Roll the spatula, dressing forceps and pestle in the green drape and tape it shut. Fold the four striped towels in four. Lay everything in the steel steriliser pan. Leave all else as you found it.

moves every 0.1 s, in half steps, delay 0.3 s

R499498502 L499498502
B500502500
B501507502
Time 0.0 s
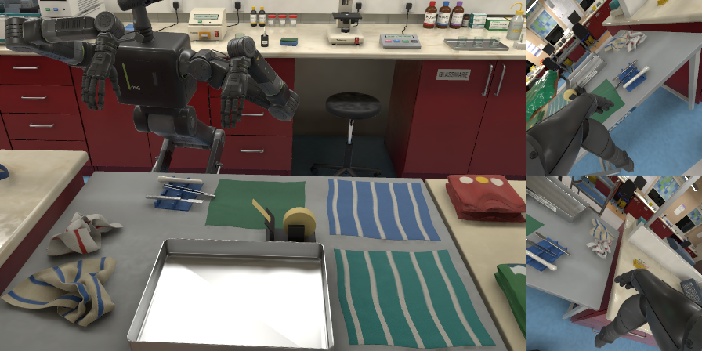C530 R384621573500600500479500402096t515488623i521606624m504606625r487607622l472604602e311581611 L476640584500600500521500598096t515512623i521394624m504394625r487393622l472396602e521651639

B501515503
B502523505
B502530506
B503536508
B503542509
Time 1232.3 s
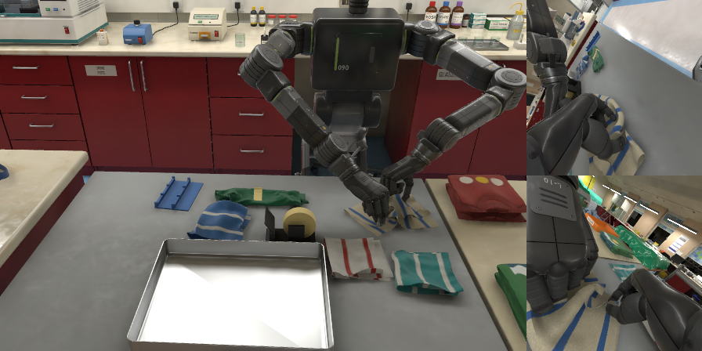C530 R579672490527595482562469428000t515538625i517553626m506543575r490540566l479539560e501591556 L595675515499598479600501497020t515478624i515429625m507457572r490460565l478460559e681611566

Rt501520493i502485494m500500497r500500497l500500497
Rt502524491i504480491l501500497
Rm500500497r500500497
Rm500500497r500500497l501501497
R498498503m500500497r500500497
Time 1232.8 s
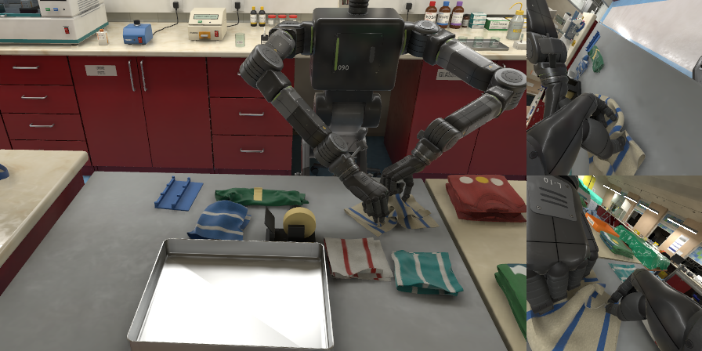C530 R579672490527595482562469428000t516538626i520550626m506543573r490540565l479539559e501591556 L595675515499598479600501497020t515478624i515429625m507457572r490460565l478460559e681611566

R496498502502502501500m500500497r500500497l500500498
R494496503503506502500m500500497r500500497l500500498
R492492502502508504500m500500497l500500498
R488492505504510505500m500500497r500501498l500501498
R485490505506512506500m500500497
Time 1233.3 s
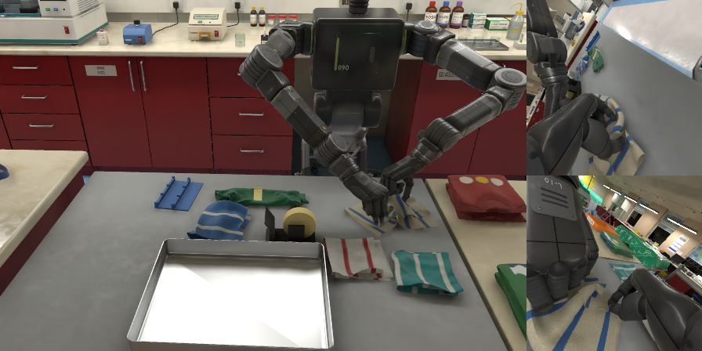C530 R579673490526595482561469427000t509542624i517549625m506543568r490540560l479540554e501590556 L595675515499598479600501497020t515478624i515429625m507457572r490460565l478460559e681611566

R483490506509516505500m500501498r499501499l500501499
R483488506507516504500r499501499l500501499e527454497
R481490505507518504500m500501499e523458500
R481488505506516506500r500501499
R481490505504516505500r500501499
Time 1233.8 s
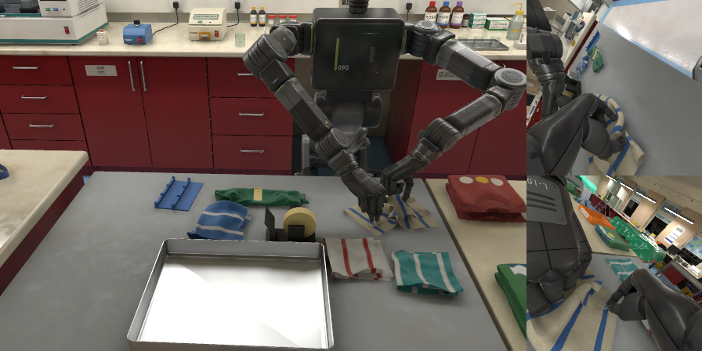C530 R576671491522596485555475421000t509542624i517549625m506544564r490541558l479541552e504583556 L595675515499598479600501497020t515478624i515429625m507457572r490460565l478460559e681611566

R483490506505514503500r500502499
R487494506503512502500e509486501
R491492504503508502500e502492501
R494496503
R496496502502502501500
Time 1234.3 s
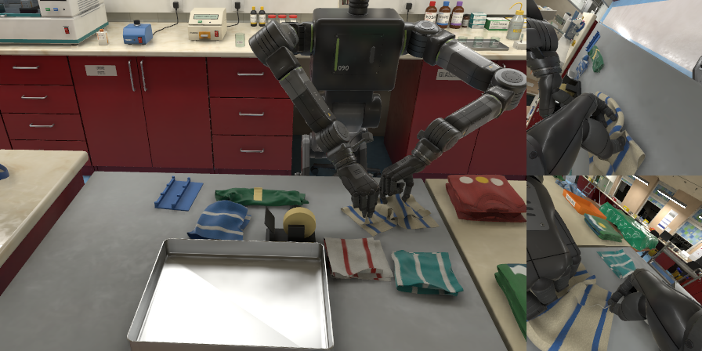C530 R571669492516598487543481412000t509542624i517549625m506545563r490543556l478542551e508573556 L595675515499598479600501497020t515478624i515429625m507457572r490460565l478460559e681611566

hold
hold
hold
L499484502500496500500t500501500m500500501
L501470503500492500500i500499500r500500501
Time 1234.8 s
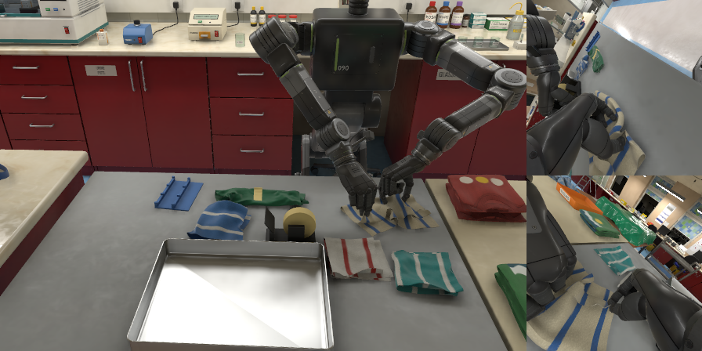C530 R570669492515598488541483411000t509542624i517549625m506545563r490543556l478542551e508573556 L595675515499598479600501497020t515478624i515429625m507457572r490460565l478460559e681611566

L502456501500486500500t500506500i500493500
L503454502500480500500t500503500i500496500m500500501l500501501
R499498502 L507456504500474504500t500508500i500492500r500500501
L510464506499468509500t500503500i500498500
L518470506497466512500t500507500i500493500
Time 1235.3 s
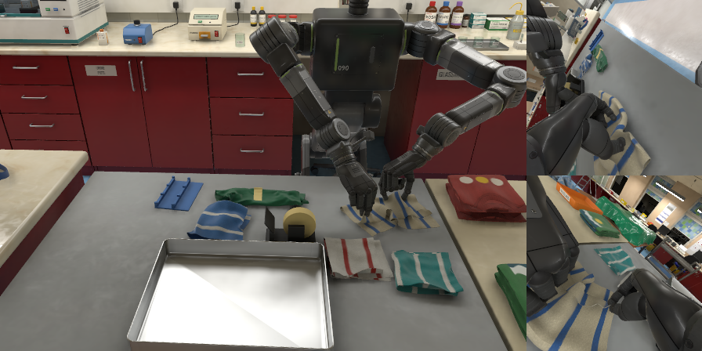C530 R570669492515598488541483410000t509542624i517549625m506545563r490543556l478542551e508572556 L595670515500598479600501502023t515480624i515427625m507457573r490460565l478460559e682608567

L519476507496466514500t500502500i500498500
L520480509496466514500t500505500i500495500
L520480509499464513500t500501500i500499500e530500529
L521482508499464513500e526502527
L521486508499464513500t500498500i500502500
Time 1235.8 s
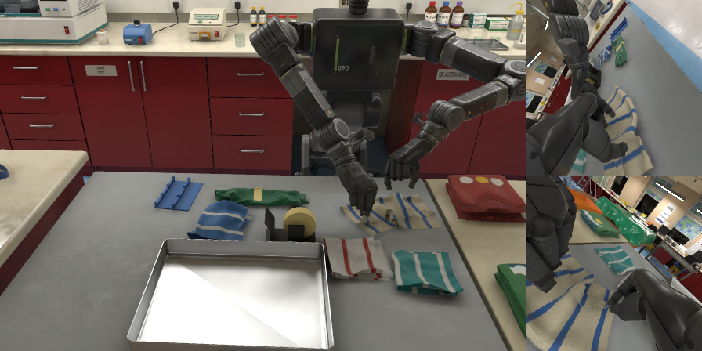C530 R570669492515598488541483411000t509542624i517549625m506545563r490543556l478542551e508573556 L599662516497597478595510531035t515488624i515419625m507457574r490460566l478461560e691605573

L519492507497464512500t500494500i500505500r500500499l501500499
L518492506497464512500t500497500i500502500r499500500l501500500
L516496505496464511500t500496500i500504500
L514498504494466510500t501492500i501508500m500500497r500499498l500499498
L511500504490466510500t500499500i500502500m499500500r500499500l500499500
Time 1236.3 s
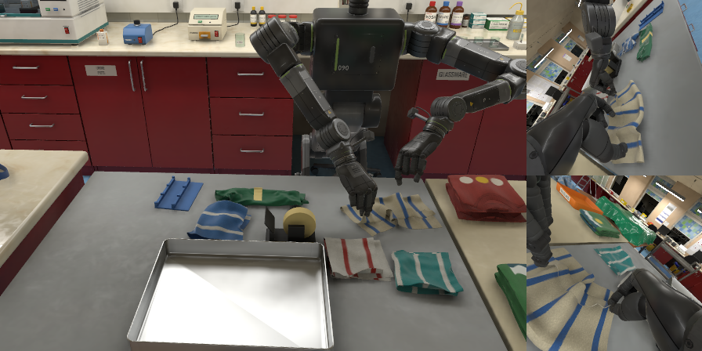C530 R570669492515598488541483410000t509542624i517549625m506545563r490543556l478542551e508573556 L604659517494597475581519555034t515487624i515419625m507457574r490460566l479461560e696607578

L508500502488466509500r500500501
L505500503488464509500m500500502l500500501
L505500503487464506500t500500501i499500500
L505502503487466506500i500501500
L505504503486466508500
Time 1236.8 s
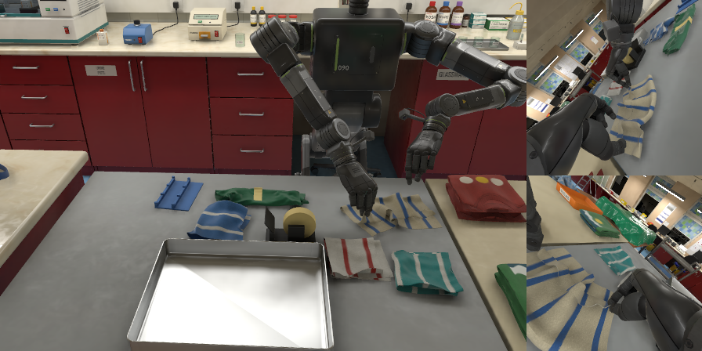C530 R570669492515598488541483410000t509542624i517549625m506545563r490543556l478542551e508573556 L608659517493594467560530574027t515482624i515424625m506457573r490460566l479460559e698616584

L506504501486464508500e478538501
L505506503486464508500t500498499i500502500
L503506502487466506500t500495499i500504500m500500499r500500499
L503508502487466506500t500498500i500502500m500499500r501500500
L505508499487466506500t500497500i500503500m500499500
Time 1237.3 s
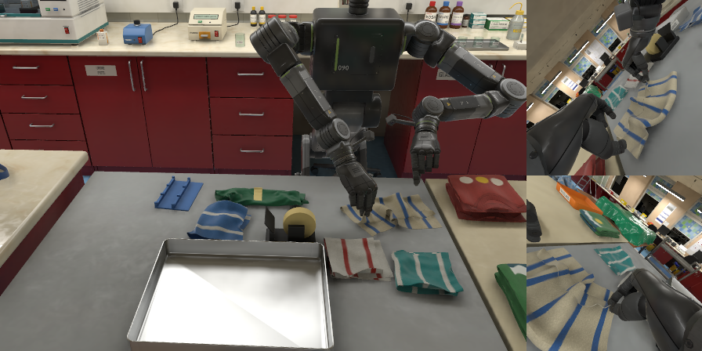C530 R570669492515598488541483410000t509542624i517549625m506545563r490543556l478542551e509573556 L610659517498590456533542585027t515483625i515424625m506457574r490460566l478461560e694626586

L505510499487466506500t501493499i501507499m500500498r500500498l501500498
L505514496488468505500t501500500i500501500m500500501r499500500l501500500
L503516495490474501500t500502500i500498500
L502516492492480498500m500500501r500500501
L501514494494486499500
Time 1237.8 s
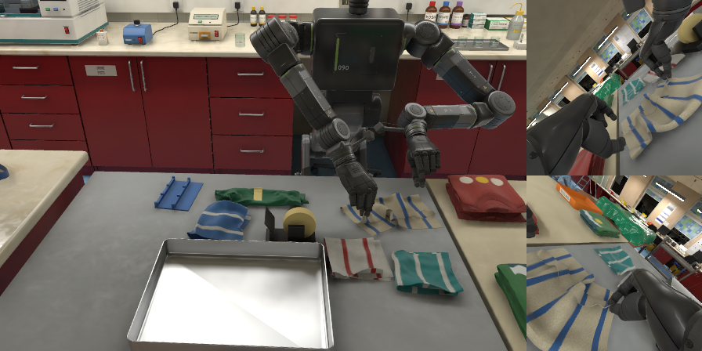C530 R570669492515598488541483410000t509542624i517549625m506545563r490543556l478542551e509573556 L612662516507585447505552585020t515477624i515429625m506456573r491460566l479461559e686636586

hold
hold
hold
R497496501500502500500
R495496501500504500500
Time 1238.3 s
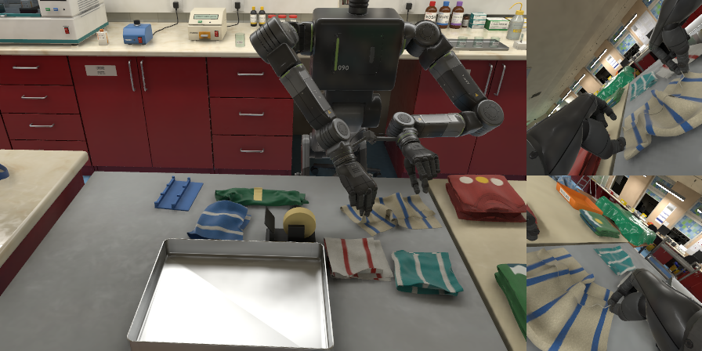C530 R570669492515598488541483410000t509542624i517549625m506545563r490543556l478542551e509573556 L613665515515582444491558581022t515479624i515427625m506456574r490460566l479461559e680642586

R492494502502508501500e497498501 L499498502
R488492500502510501500
R484490500503514499500
R484488500504516500500e503488502
R482486499503516502500
R484486500503516502500
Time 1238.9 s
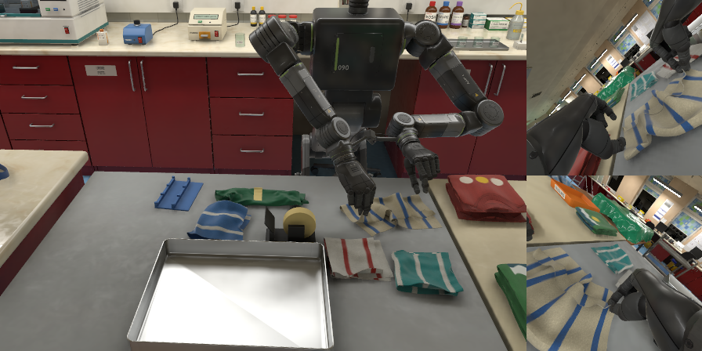C530 R569668492514598488537484409000t509542624i517549625m506545563r490543556l478542551e508572557 L613665515515581444491558581022t515479624i515427625m506456574r490460566l479461559e680642586

R483488502505516503500e504482505
R483486502506518501500
R481486501504518500500
R479484500503516502500e496492502
R479486500503516502500
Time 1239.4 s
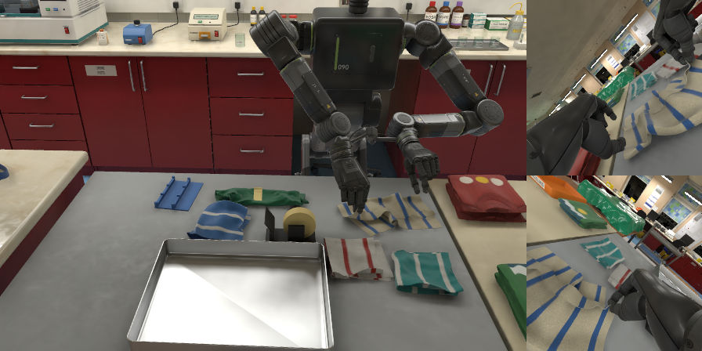C530 R565666492512599490524487404000t509542624i517549625m506545563r490543556l478542551e508568557 L613665515515582444491558581022t515479624i515427625m506456574r490460566l479461559e679642586

R482484499503516499500
R482484499503516499500e492498502
R482484499502516501500e488496505
R483486502502516501500e486500504
R486486501502514501500e489500503
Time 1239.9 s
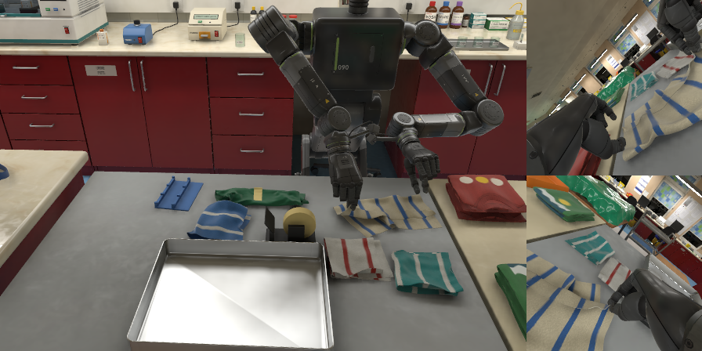C530 R560663491510599492510491401000t509542624i517549625m506545563r490543556l478542551e507566558 L613665515515581444491558581022t515479624i515427625m506456574r490460566l479461559e680642586

R488490500503510499500e487504502
R491492499502506501500e491508499
hold
hold
hold
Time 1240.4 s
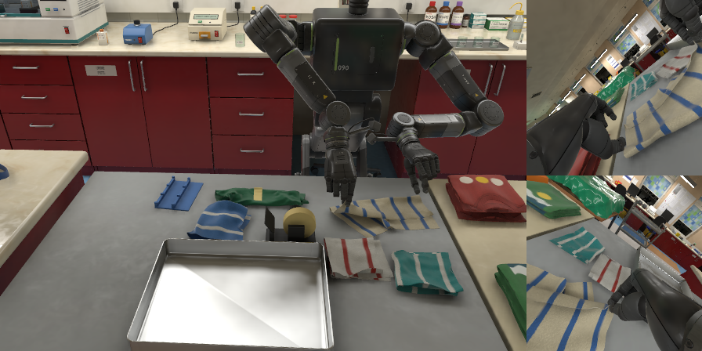C530 R557660491509599492499493400000t509542624i517549625m506545563r490543556l478542551e504566559 L613665515515581444491558581022t515479624i515427625m506456574r490460566l479461559e680642586

hold
hold
hold
hold
hold
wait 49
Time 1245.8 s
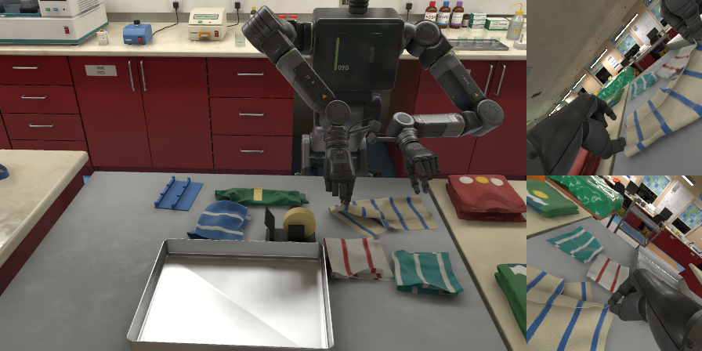C530 R556659491508599493497493400000t509542624i517549625m506545563r490543556l478542551e503566559 L613665515515581444491558581022t515479624i515427625m506456574r490460566l479461559e680642586

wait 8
R499500502500500496500 L497496501501500503500
R499502502501498494500e481516501 L496492500501502505500
R497506501502498492500e474524501 L491490499502506508500
R497508501502496489500 L488486497501510510500
R498510499504496486500e471530502 L484484495501512514500e515484497
R498512499505494484500e471534502 L482484494502514517500
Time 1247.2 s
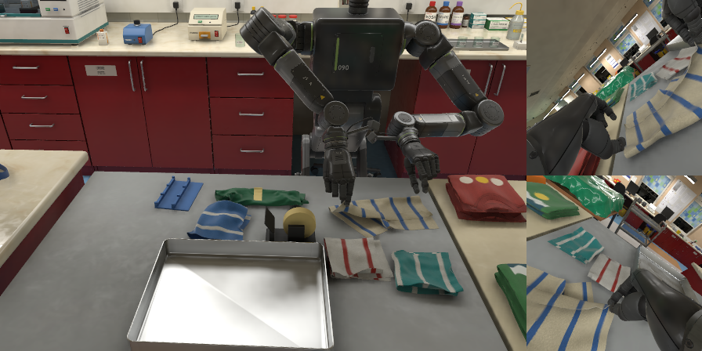C530 R556660491511599493498494400000t509542624i517549625m506545563r490543556l478542551e502567559 L612665514512582444490557582022t515479624i515427625m506456574r490460566l479461559e680642586

R498514499506494482500e471538502 L478484494502514520500
R498514499504494481500e472534505 L476486493502514520500
R499512497504494481500e476530505 L474484492502514520500
R498512499504494481500e479530504 L473488494502514520500
R500512500506494482500e485526503 L472492493504516521500
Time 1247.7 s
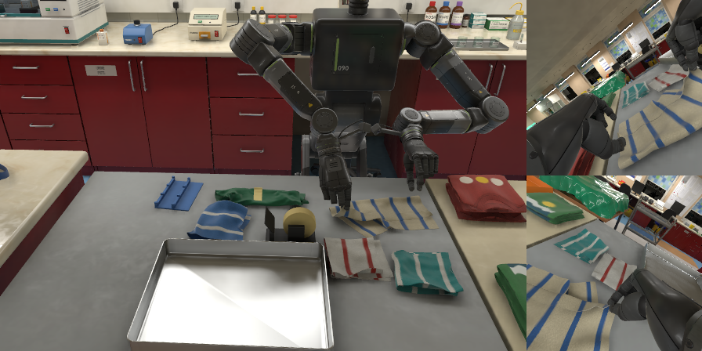C530 R557663490523597498502497400000t509542624i517549625m506545563r490543556l478542551e495575560 L607662513495584445492554584022t515479624i515427625m506456574r490460566l479461559e683639586

R498510499506494482500e487524502 L472492493502516520500
R499510497507494483500e489524503 L470492492502514520500
R499510497507496483500 L467496493502514520500
R499508497506496482500 L466498492502514520500
R499508497506496482500 L464500491501512522500
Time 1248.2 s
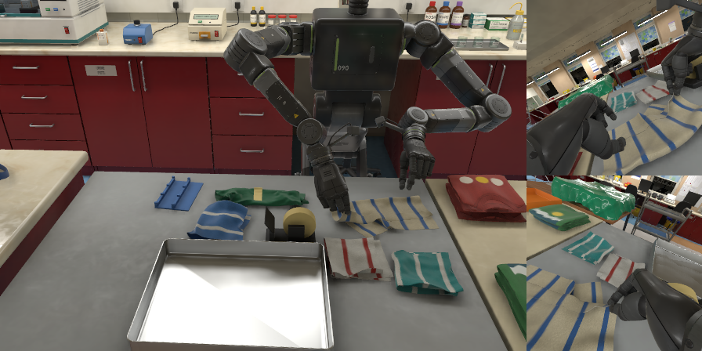C530 R557666490537593504507501400000t509542624i517549625m506545563r490543556l478542551e490581561 L600660511474582449494551586022t515479624i515427625m506456574r490460566l479461559e684638586

R501510498506496482500 L459498490501512522500
R501508498507496483500 L458500492501510522500
R500508500506496485500 L460500493501510519500
R500504500505496487500 L466500494500508516500
R499504502504496489500 L475498495500506512500
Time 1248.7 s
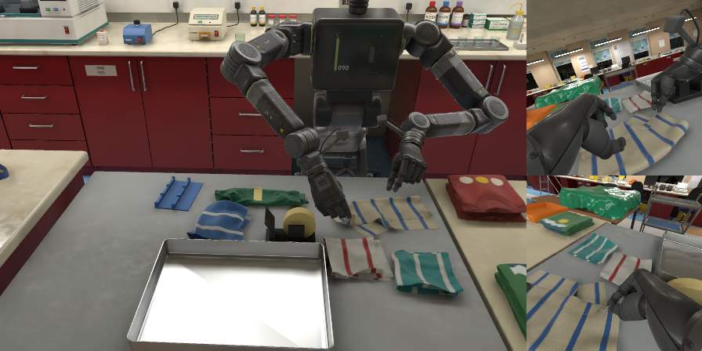C530 R558669489551585511511506401000t509542624i517548625m506545563r490543556l478542551e486593563 L589659508454576455494548588022t515479624i515427625m506456574r490460566l479461559e681640585

R500500500502498492500 L483498497499504509500
R499500502 L489498498500504504500
hold
R501498503
L501498503
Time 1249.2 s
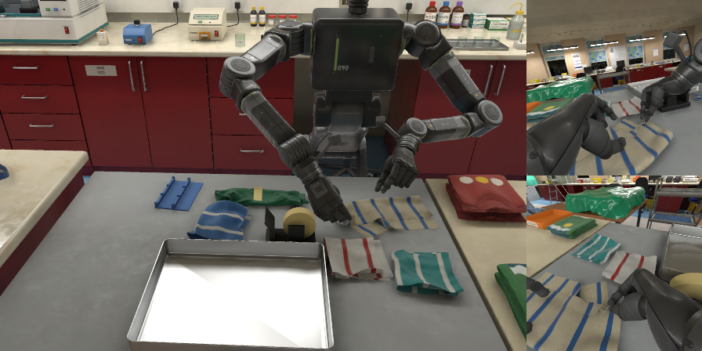C530 R558670488557580515514508401000t509542624i517548625m506545563r490543556l478542551e484601565 L582660506444572458494547588022t515479624i515427625m506456574r490460566l479461559e678643585

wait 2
L498498499501498498500
L493498496503496495500e488492481
L485496489503492490500
L480498486505490487500
L477500484508490482500
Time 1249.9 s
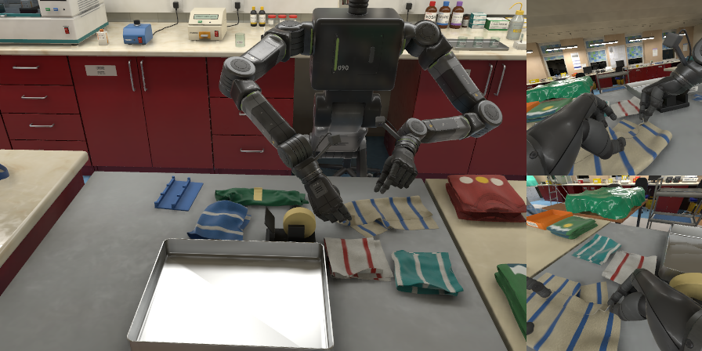C530 R558670488557580515514508401000t509542624i517548625m506545563r490543556l478542551e484601565 L582660506445572458494547588022t515479624i515427625m506456574r490460566l479461559e678642585

L473500482509488480500
L473500480509486477500
L472504481509486477500
L473506482509486477500
L472508484509486477500i500499500
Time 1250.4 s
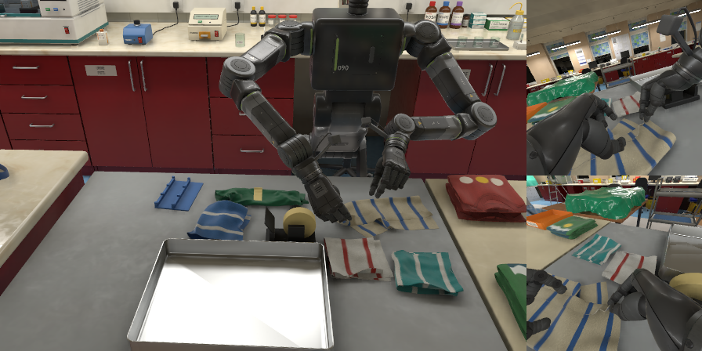C530 R558670488557580515514508401000t509542624i517548625m506545563r490543556l478542551e484601565 L577660502459581459492542590022t515479624i515427625m506456574r490460566l479461559e670641577

L472508484510486478500i500501500e434482467
L473510487510486478500
L473514487513488477500t500496500i500503500
L474518489513488477500t500499500i499500500
L474522489513488477500t500496500i500504500
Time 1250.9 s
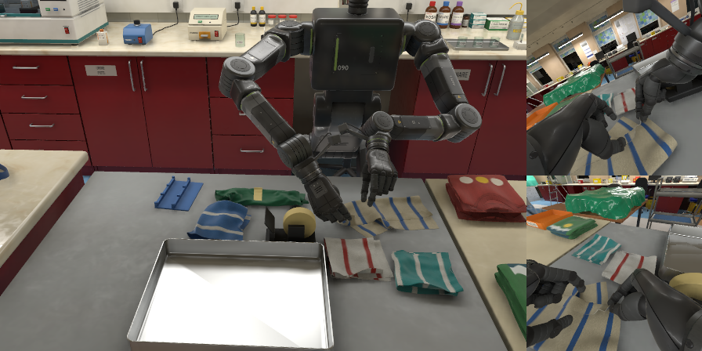C530 R558670488557580515514508401000t509542624i517548625m506545563r490543556l478542551e484601565 L571663497482591463489536593022t515479624i516428625m506456574r490460566l479461559e651637567

L476524489510490478500t500501500i500499500
L482524487509492484500t500496500i500504500r500500499
L487520486506494490500t500501500i500499500r500499500
L493514489t500496499i500504499
L496510491t500501500i499500500r500500501
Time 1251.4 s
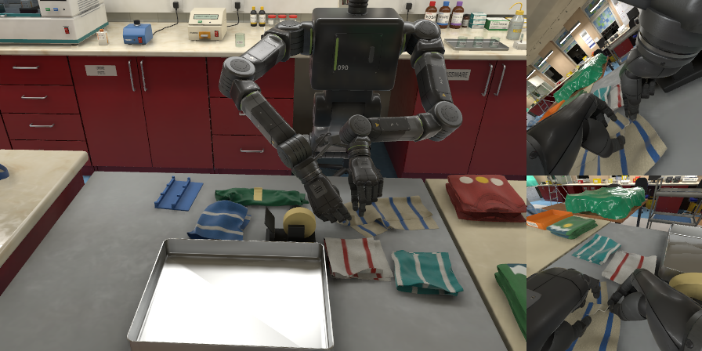C530 R558670488558580515514508401000t509542624i517548625m506545563r490543556l478542551e484601565 L565669494501596471486529595019t515476624i515429625m506456574r490460566l479461559e637635563

L500506496
Li500499501
hold
L502498501i500501500
Lt500499500
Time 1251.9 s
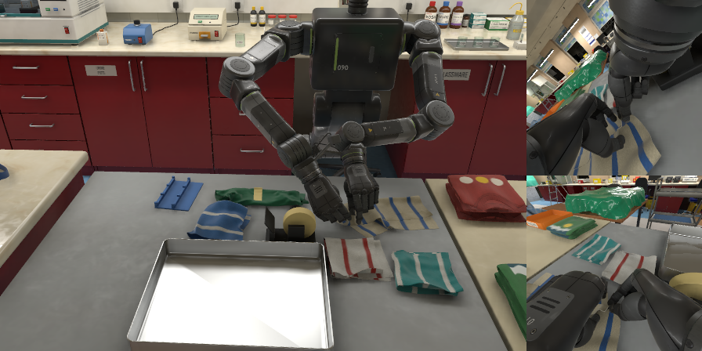C530 R558670488558580515514508401000t509542624i517548625m506545563r490543556l478542551e484601565 L564673492504596473485527595017t515475624i515430625m506456574r490460567l479461560e631634563

Lt500498500i500503499
L501498498t500497500i500504499r500500499
Lt500493499i501509498m500500498r500500497l500500498
L501498498t500497500i500503500m500500501r500500499l500501500
L501500498m500500501
L502500497t500494499i500504499m500500499r500500499l500500499
Lt500498501i500502501m499500500r500500501l500500501
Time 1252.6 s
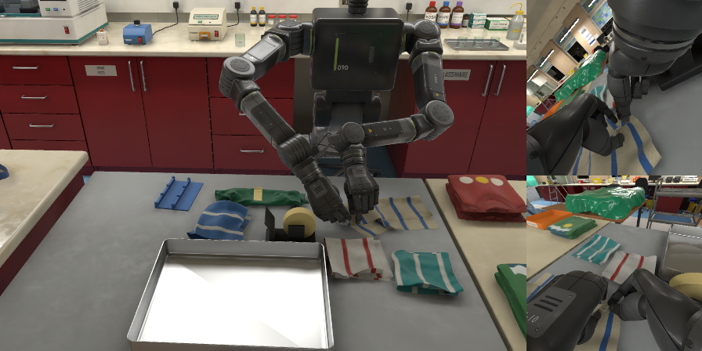C530 R558670488558580515514508401000t509542624i517548625m506545563r490543556l478542551e484601565 L564673491504596473485527595008t515470624i516437624m507457573r490460565l479461558e630634563

Lt500497500i500503500r500500501l500499500
Lt500501501i500498501m500500501l500500501
L502498501t500499500i500501500
Lt500494499i500505499m500500499r500500499l500500499
Lt500498500i500501500m500500501r499500500l501500500
L502498501t500502500m500500501
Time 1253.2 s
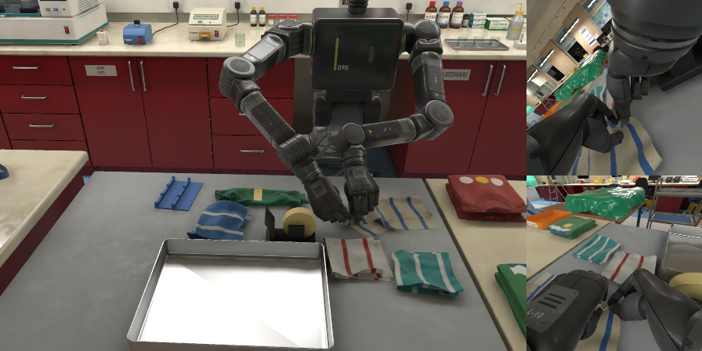C530 R558670488558580515514508401000t509542624i517548625m506545563r490543556l478542551e484601565 L564673491504596473485527595005t515468624i516438625m506457574r490460566l479461559e630634563

Lr500500501l500500501
Lt500502500
hold
hold
L503498502
L505498503
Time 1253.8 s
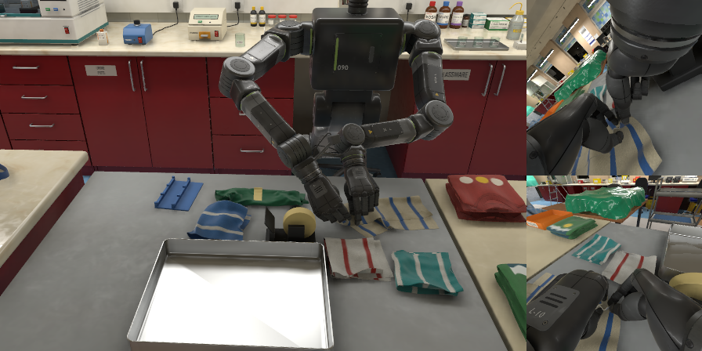C530 R558670488558580515514508401000t509542624i517548625m506545563r490543556l478542551e484601565 L564673490504596473485527595004t515467624i516439625m506457575r490460566l478461560e630634563

L510498503t500495499i500504499m500500499r500500499l501500499
L512498503t500499500i500501500m500500499r500499500l501500500
L515498502t500496499i500503499r500500499l500500499
L517498503500502500500t500502501i500498501m500500501r500500501l500500501
L519498504t500497499i500503499m500500499r500500499l500500499
L519496504t500493498i501507498m500500497r500500497l500500498
L519496504t500501500i500499500m500500501r499500500l501500500
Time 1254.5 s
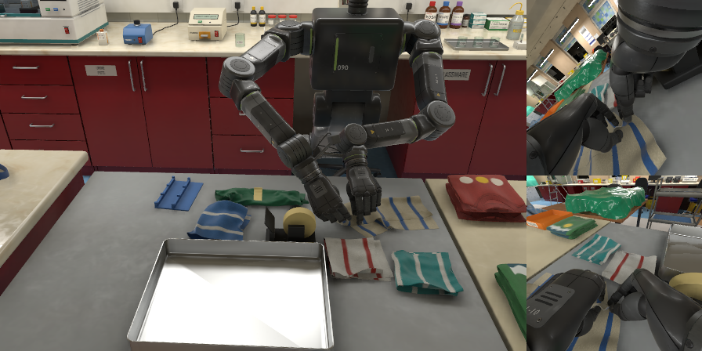C530 R558670488558580515514508401000t509542624i517548625m506545563r490543556l478542551e484601565 L566673491504596473485527595001t515465624i516441625m506457574r490460566l479461559e632634563

L519498504m500500502r500500501l500500501e518498497
L519498504t500505502i499495502r500500502e518498497
L519498504e517498498
L516496505
L519498504
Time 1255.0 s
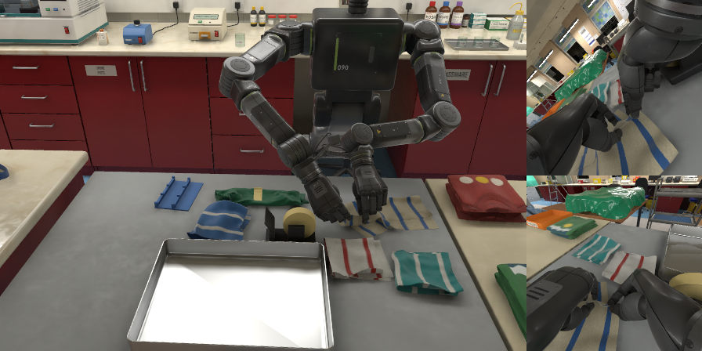C530 R558670488558580515514508401000t509542624i517548625m506545563r490543556l478542551e484601565 L570673491504596473486527595000t515464623i516442625m506457574r490460565l479461559e636635563

L519498504
L517496503
L517496503
L519496504
L518494506
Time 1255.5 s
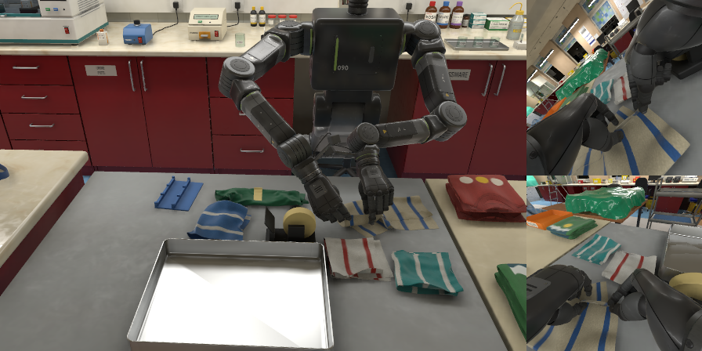C530 R558670488558580515514508401000t509542624i517548625m506545563r490543556l478542551e484601565 L574673492504596473486527595003t515466625i515440626m506457575r490460566l478461559e641635563

L518494506
L516494505
L513496505
L510496503
L508498502
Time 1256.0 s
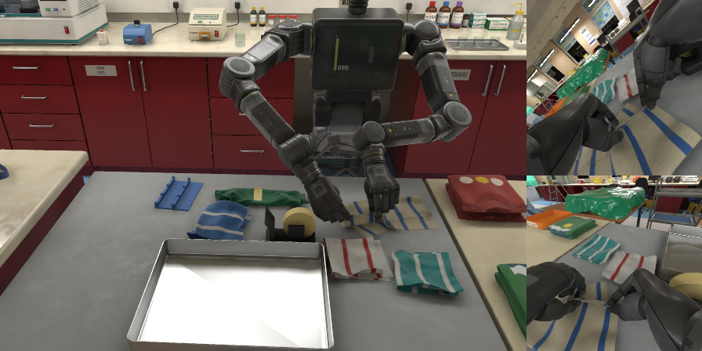C530 R558670488558580515514508401000t509542624i517548625m506545563r490543556l478542551e484601565 L578673492504596473486527595003t515466625i515440626m506457575r490460566l478461559e645635564

hold
hold
hold
hold
L505496503
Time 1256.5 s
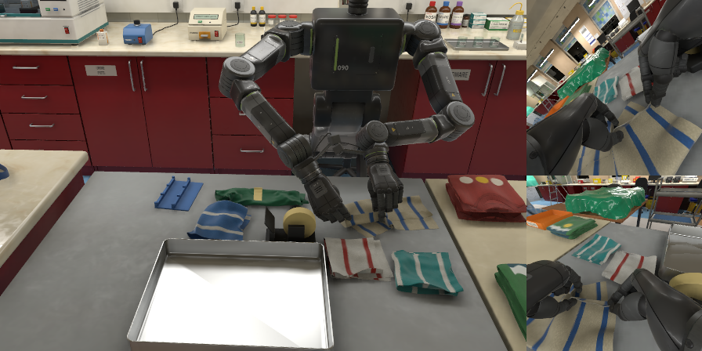C530 R558670488558580515514508401000t509542624i517548625m506545563r490543556l478542551e484601565 L580672493504596473486527595003t515466625i515440626m506457575r490460566l478461559e646635564

L507496504
L510496503
L511498504
L516498505
L520498505
L520496505
L520496505497500501500
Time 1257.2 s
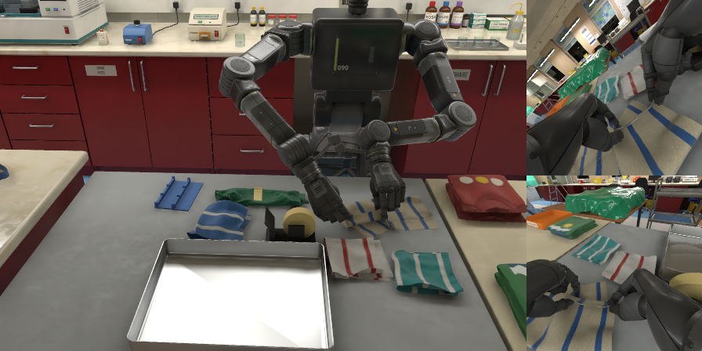C530 R558670488558580515514508401000t509542624i517548625m506545563r490543556l478542551e484601565 L581672493504596473486527595003t515466625i515440626m506457575r490460566l478461559e648636565

L520496505
L520498505t499500499
L520498505e516494500
L520500505
L521500503
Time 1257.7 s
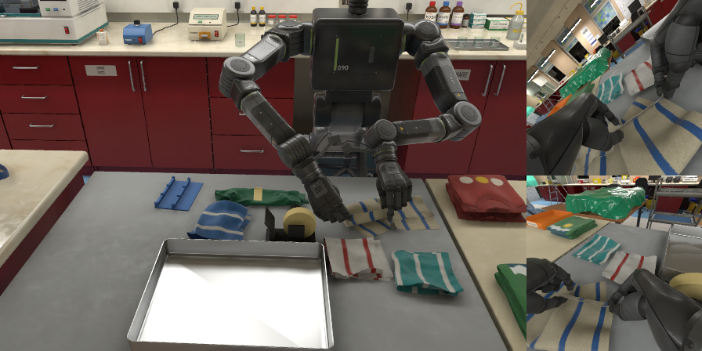C530 R558670488558580515514508401000t509542624i517548625m506545563r490543556l478542551e484601565 L587672494504596472486528595003t516466625i515440626m506457575r490460566l478461559e653636566

L519502504
L519502504
L519500507t500500501
L519500507
L520500505
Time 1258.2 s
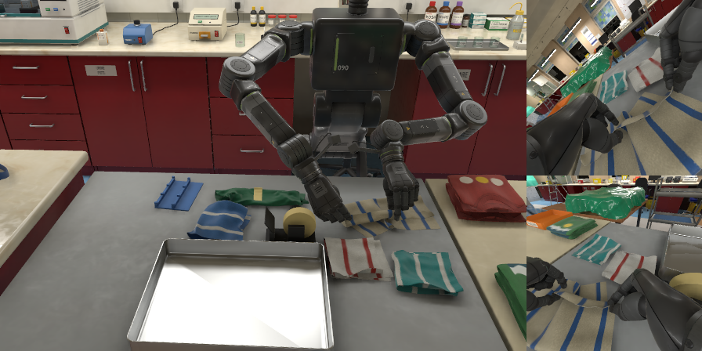C530 R558670488558580515514508401000t509542624i517548625m506545563r490543556l478542551e484601565 L591672494504596472486528595003t515466624i515440626m506457575r490460566l478461559e657636567

L519500504501498498500
L519498504
L519498504501498498500
L520498505499500497500
L520498505500500496500
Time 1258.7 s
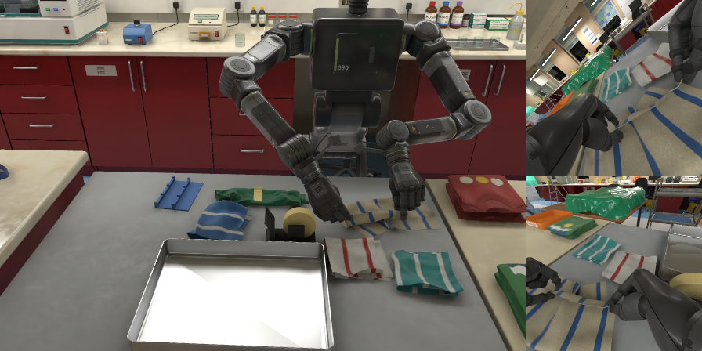C530 R558670488557580515514508401000t509542624i517548625m506545563r490543556l478542551e484601565 L595673495505596472486528595003t515466625i515440626m506457575r490460566l478461559e661636569

L519500504500498496500
L518498506
L518498506500498496500
L520498505
L519498504500500496500
